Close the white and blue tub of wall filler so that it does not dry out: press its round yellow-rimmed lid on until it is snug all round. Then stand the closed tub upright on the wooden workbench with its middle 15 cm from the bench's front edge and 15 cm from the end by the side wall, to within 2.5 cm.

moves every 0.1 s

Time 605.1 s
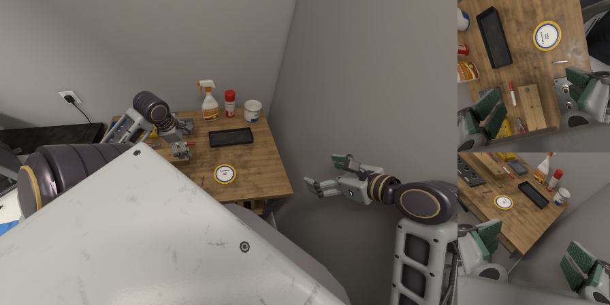C553 R570611314467568565581485556112e583632196 L454629359517596522515520403112e386610272

R500499498 L500498499
R500502498 L500501499
R500509499e500509500 L500509498e500509501
R500517499e500518501 L500517498e500518501
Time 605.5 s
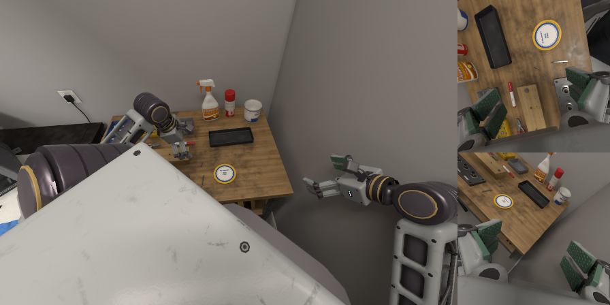C553 R570613314467568565581485556112e583631195 L454630359517596522515520403112e386608272

R500522498e500523501 L500521498e500524501
R500518499e500522502 L500518499e500522502
R500513499e502520504 L500514499e500520504
R501505498e502511503 Le500512504
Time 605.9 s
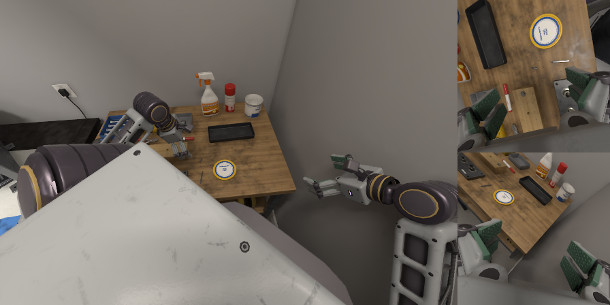C553 R570612314467568565581485556112e583631196 L454629359518596522515519403112e386609272

hold
R500497499
hold
hold
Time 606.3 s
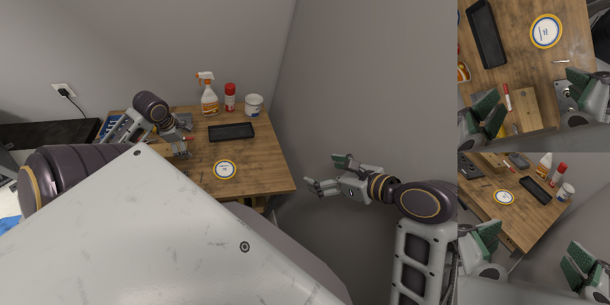C553 R570611314467568565581485556112e583632196 L454628359518596522515520403112e386610273

L505505497501499497500
L511510495501498493500
L516515493501496488500
L520520491501495485500
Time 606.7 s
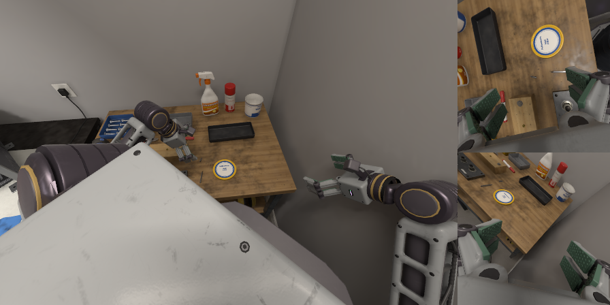C553 R570611314467568565581485556112e583632196 L459634358529593524522518404112e390613265

L522522490501495484500
L522522491501495484500e519507464
L522522491502495484500e520505465
L521522491502495484500e523504465
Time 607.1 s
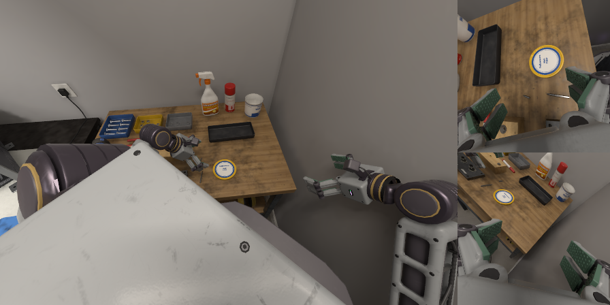C553 R570611314467568565581485556112e583632196 L469645354548583528533513407112e398616250

L521523491501494484500e524503467
L522522491501494484500
L521522491501495484500
L520521491502495484500
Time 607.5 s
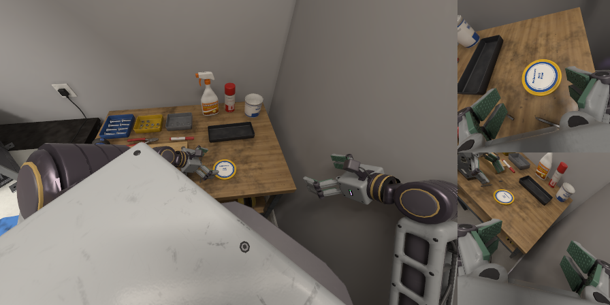C553 R570611314467568565581485556112e583632196 L478656351564569534543504410112e409617237

L516517493501496487500
L511512495501497491500
L506506497501499495500
hold
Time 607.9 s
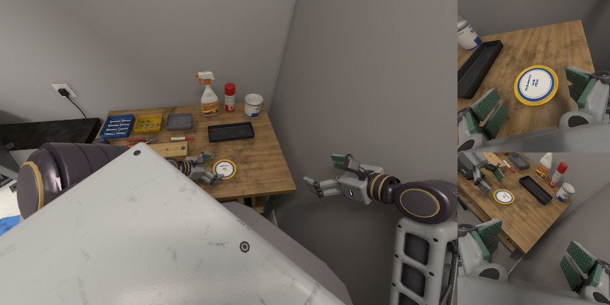C553 R570611314467568565581485556112e583632196 L482661349570560537547500411112e414617231

L500498499500500500500
L500498499
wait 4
L499498498
hold
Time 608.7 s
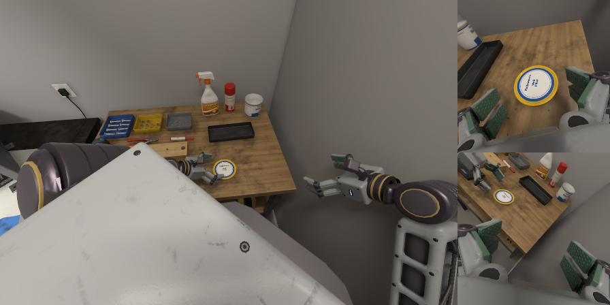C553 R570612314467568565581485556112e583632196 L482660349570561537547500412112e414617231

hold
hold
L503503501
L507508503
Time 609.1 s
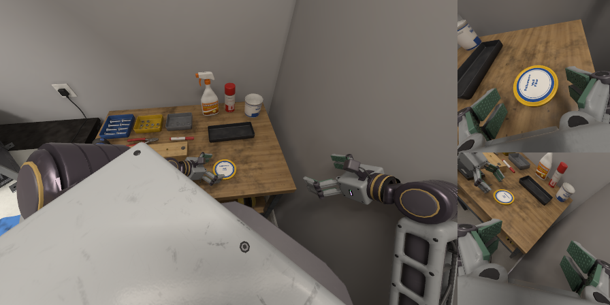C553 R570611314467568565581485556112e583632196 L483662349570561537547500412112e415617231

L511514506
L514517507
L514513507
L512508506
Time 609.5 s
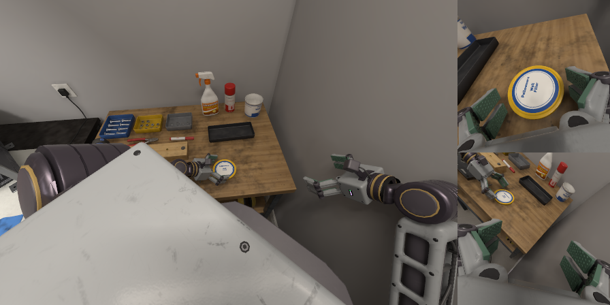C553 R570612314467568565581485556112e583632196 L489668352570560537547500411112e418621235

L511504505
L510500505
L508499503
L505499502
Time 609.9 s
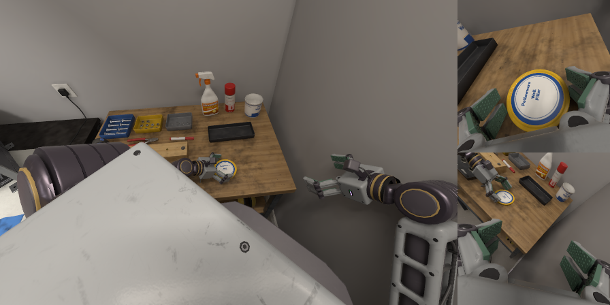C553 R570611314467568565581485556112e583632196 L493669354570561537547500412112e421624238

L503499501
hold
hold
L499499499500500500495
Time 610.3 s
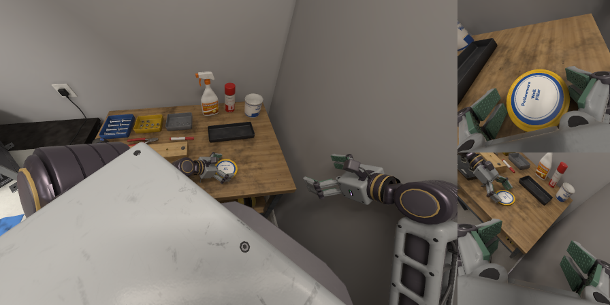C553 R570612314467568565581485556112e583632196 L494669355570561537547500412112e421625238

hold
hold
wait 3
L500498499
L501491500
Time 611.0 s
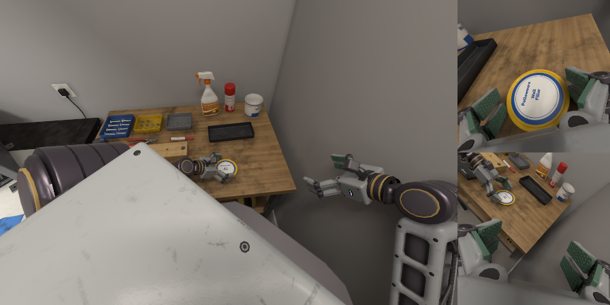C553 R570612314467568565581485556112e583632196 L494669355570561537547500412111e421624238

L504482501
L505478502
L505479502
L502487501
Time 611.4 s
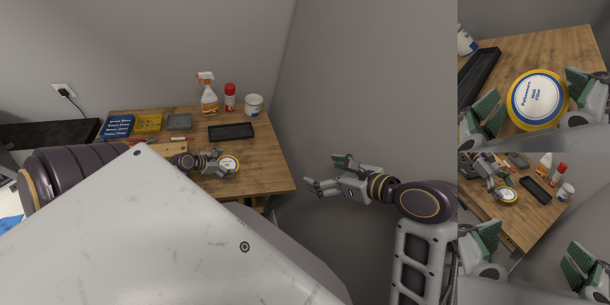C553 R570612314467568565581485556112e583632196 L496661356570561537547500412111e422625239

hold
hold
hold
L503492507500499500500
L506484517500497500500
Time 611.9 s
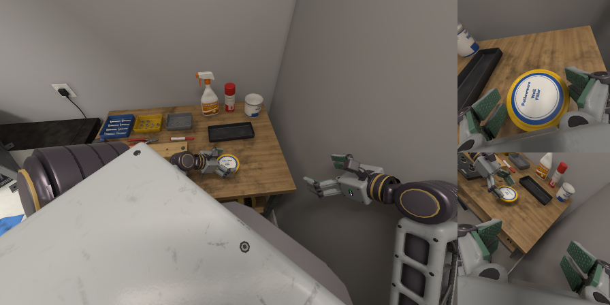C553 R570611314467568565581485556112e583632196 L496659357570561538547500412111e423626241

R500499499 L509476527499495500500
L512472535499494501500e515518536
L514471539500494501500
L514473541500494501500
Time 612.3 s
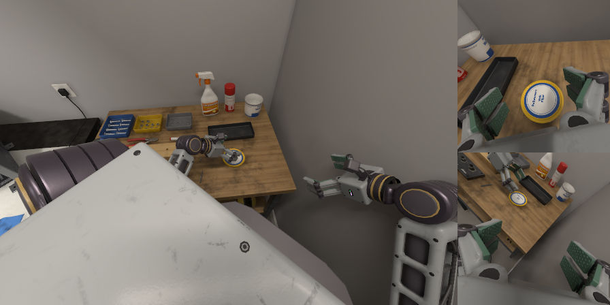C553 R570612314467568565581485556112e583632196 L502649372566562543554500416107e429633255

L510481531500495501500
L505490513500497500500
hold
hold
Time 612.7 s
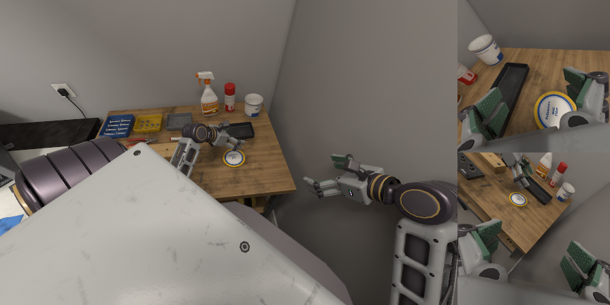C553 R570611314467568565581485556112e582632196 L505644380564562545558499419107e434636263

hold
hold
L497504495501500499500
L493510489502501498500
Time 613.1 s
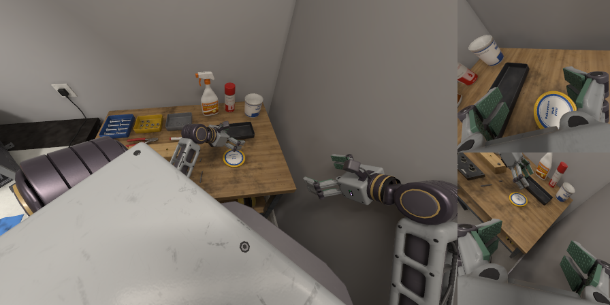C553 R570612314467568565581485556112e582632196 L504645379564562546558500419107e434636262

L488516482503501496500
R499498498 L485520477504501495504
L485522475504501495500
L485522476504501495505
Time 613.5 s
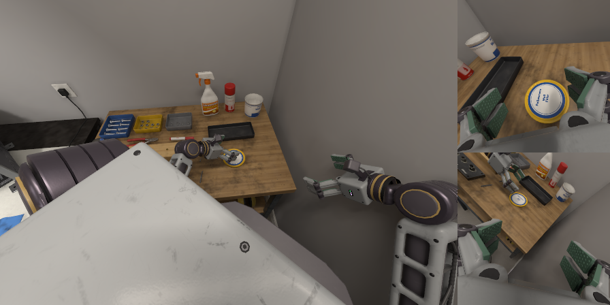C553 R570611314467568565581485556112e583632196 L498654371569555547557500418111e429631248

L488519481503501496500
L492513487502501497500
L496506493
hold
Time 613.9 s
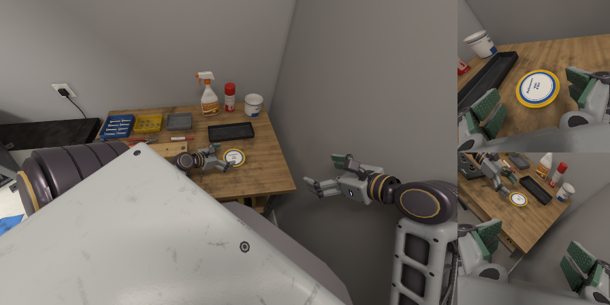C553 R570611314467568565581485556112e583632196 L495660365572550548556500417112e426627240

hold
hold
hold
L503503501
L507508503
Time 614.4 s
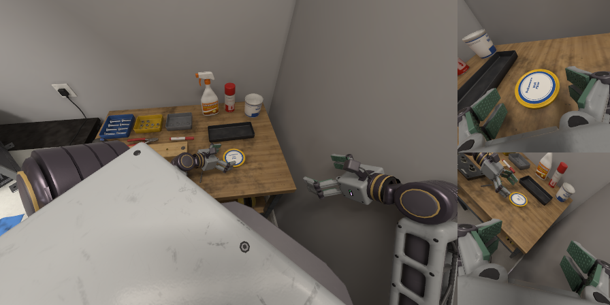C553 R570611314467568565581485556112e583632196 L496662365572550548556500417112e426627241

L511513506
L513516508
L513513508
L512508508
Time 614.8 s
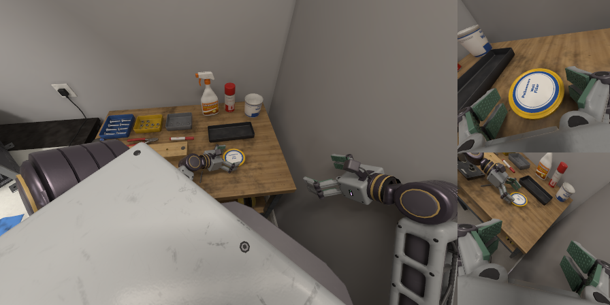C553 R570611314467568565581485556112e583632196 L501668369572550548556500417112e430630245

L511504507
L510501505
L507499504
L505498503
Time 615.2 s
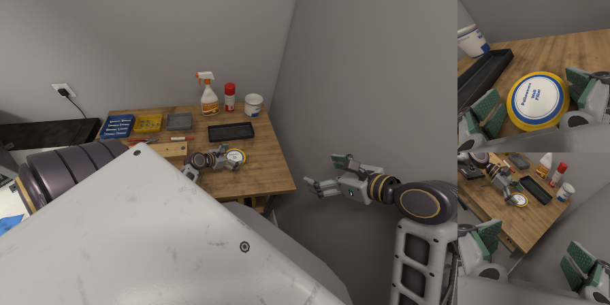C553 R570611314467568565581485556112e583632196 L505669372572550548556500417112e433632248

hold
hold
hold
L500499499500500500495
hold
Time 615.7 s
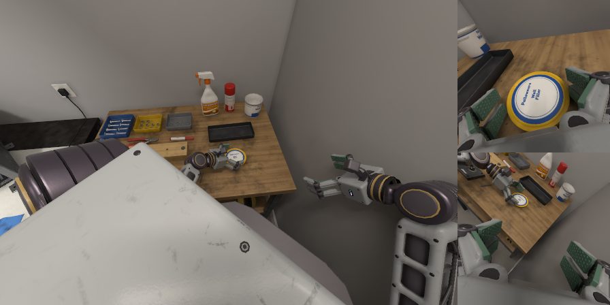C553 R570611314467568565581485556112e583632196 L505669372572550548556500417112e433632249

hold
hold
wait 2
L500494500
L502486502
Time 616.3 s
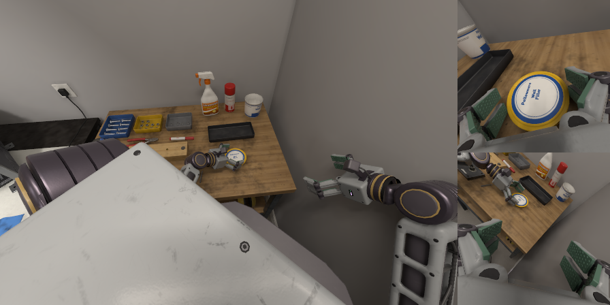C553 R570611314467568565581485556112e583632196 L506668372572550548556500417111e433632249

L504480503e500502505
L505478502
L503483501
L501491500
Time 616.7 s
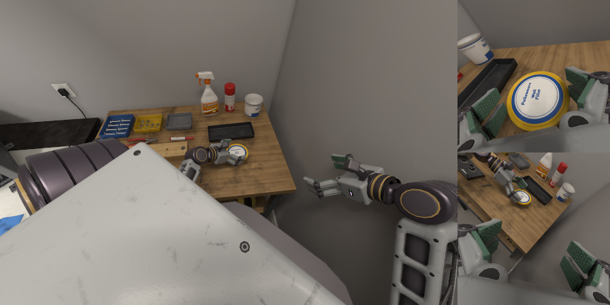C553 R570611314467568565581485556112e583632196 L507661373572550548556500417111e434633250

hold
hold
L501491507500499500500
L504481516500497500500
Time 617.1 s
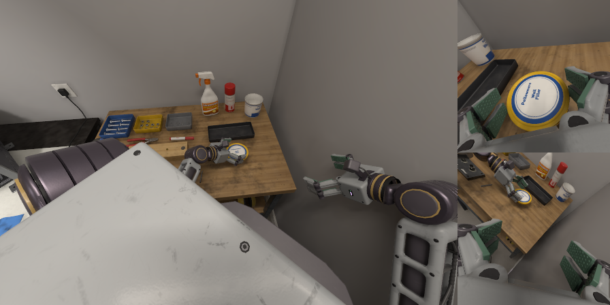C553 R570611314467568565581485556112e583632196 L508659374571550549556500417111e435633251

L507473527500496500500
L510468534499495501500
L511468540499494501500
L511471542499493501500
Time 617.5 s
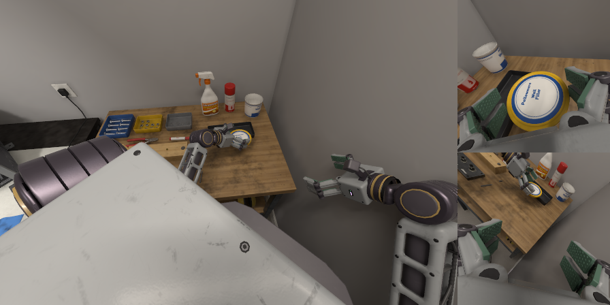C553 R570611314467568565581485556112e583632196 L512647389567551553562500422111e444637264

L511475544499493501500e525503544
L511478545500492501500e524500544
L512483547500491501500e527497543
L513487547499491502500e530494542
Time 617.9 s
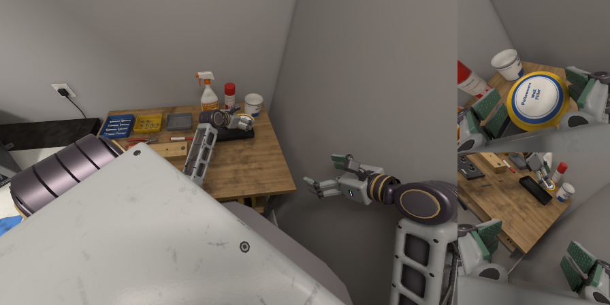C553 R570611314467568565581485556112e582632196 L517638410560553560571499430111e455638283

L513490548499490502500e530491542
L513494549499490501500e528488540
L513498549500491501500e526485539
L513499547500492502500
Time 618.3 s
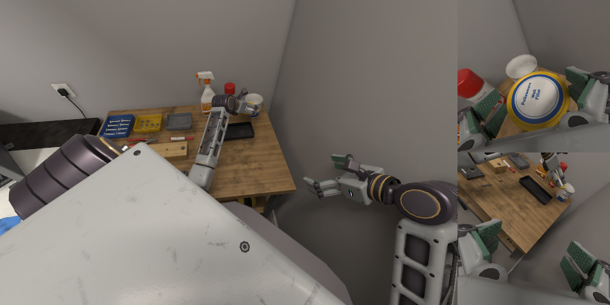C553 R570611314467568565581485556112e582632196 L523636432550556567580500440111e467632301

L510500538500493501500e528482528
L507500526500495501500e527485517
L504500511500497501500e517491508
Le507497503
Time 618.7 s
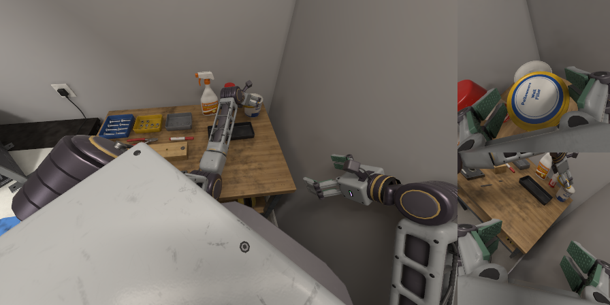C553 R570611313467568565581485556112e582632195 L527637445544557570585501447111e477626309

L500499498
hold
hold
hold
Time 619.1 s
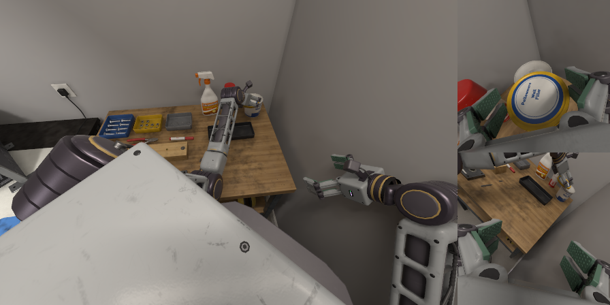C553 R570611313467568565581485556112e582632195 L527637445543557570585501447111e478626309

L503500505e510494505
L506500511e518488509
L511501517e515485516
L514501522
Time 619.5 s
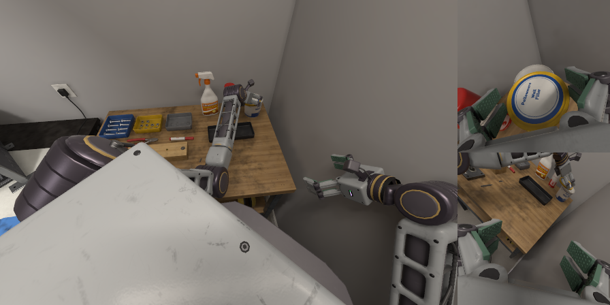C553 R570611314467568565581485556112e582632196 L531638451544557570585501447111e482623313

L514502525
L513502524
L510502517
L506502511
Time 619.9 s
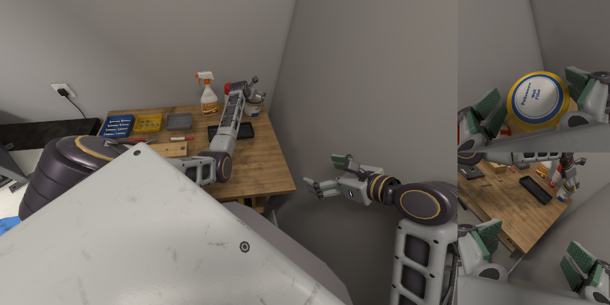C553 R570611313467568565581485556112e582632195 L536640460543557570585501447111e485615322

L503502506
L502501503
L501500500
hold
hold
